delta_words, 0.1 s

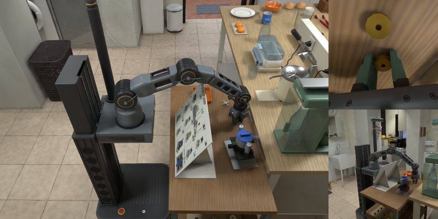R 369 1068 1022, 1 100 0, 87 -1 49, 25. Base. Camera 1964, -3 69 73, 100 4 0

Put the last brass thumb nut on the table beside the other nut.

R right 0 open 13
